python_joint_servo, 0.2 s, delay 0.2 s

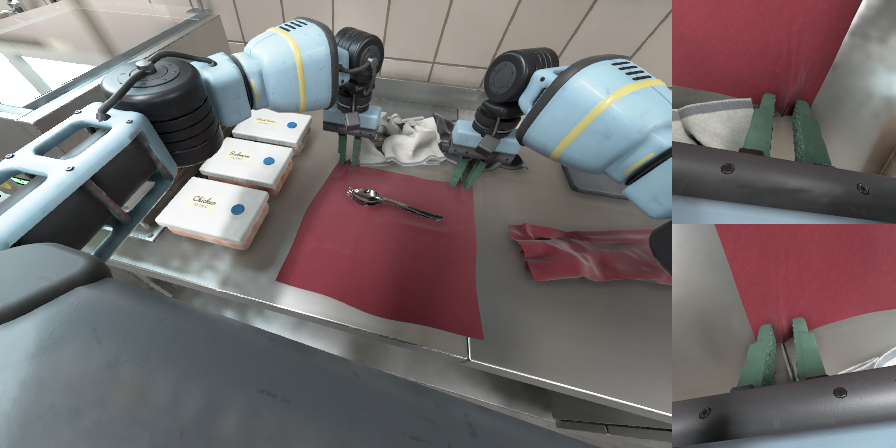R joints 116 12 -86 50 89 -95 37, 643 -125 14, -8 1 -100, -2 100 1, 18. L joints 119 12 -93 50 -85 92 -142, 642 130 14, -9 0 -100, -1 100 0, 18. Torso joints 381. Base. Head 17 54. Camera 192 22 393, 56 17 -81, 30 -95 0
right.servo_j([2.025, 0.212, -1.493, 0.880, 1.545, -1.649, 0.646])
right.gripper.move(0.018)
left.servo_j([2.076, 0.215, -1.619, 0.872, -1.481, 1.609, -2.475])
left.gripper.move(0.018)
torso.move(0.381)
base.move(0.000, 0.000, 0.000)
head.move(0.302, 0.949)

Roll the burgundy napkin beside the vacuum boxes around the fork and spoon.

right.servo_j([2.020, 0.201, -1.490, 0.870, 1.546, -1.645, 0.649])
right.gripper.move(0.010)
left.servo_j([2.070, 0.205, -1.618, 0.864, -1.481, 1.602, -2.473])
left.gripper.move(0.009)
